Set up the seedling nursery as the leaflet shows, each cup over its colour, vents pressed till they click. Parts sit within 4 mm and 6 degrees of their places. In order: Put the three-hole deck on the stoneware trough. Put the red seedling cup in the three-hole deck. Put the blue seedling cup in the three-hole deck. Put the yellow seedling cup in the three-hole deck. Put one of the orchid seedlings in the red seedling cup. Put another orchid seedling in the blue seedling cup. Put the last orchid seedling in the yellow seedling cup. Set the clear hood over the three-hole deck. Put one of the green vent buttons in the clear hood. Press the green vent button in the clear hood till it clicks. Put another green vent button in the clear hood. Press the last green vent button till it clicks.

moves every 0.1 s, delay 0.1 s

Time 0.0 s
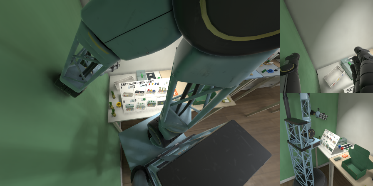C555 R447589376514524596596520481152t500408676i530590678m500590678r470590678e525501282

hold
B495500500
B482500500
B467500500
B456500500
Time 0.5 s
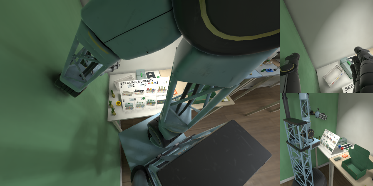C556 R447589376514524596596519481152t500408676i530590678m500590678r470590678e524501283

B453500500
B459500499
B471500499
hold
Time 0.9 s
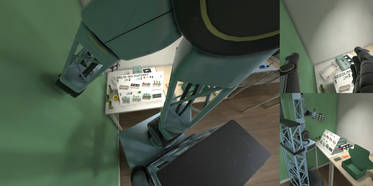C555 R447588376514524596596520481152t500408676i530590678m500590678r470590678e524501284

hold
hold
hold
hold
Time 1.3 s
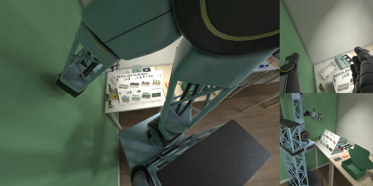C555 R447589376514524596596520481152t500408676i530590678m500590678r470590678e525501282

hold
hold
hold
Ri500501500r500501500
Ri500507497r500507497
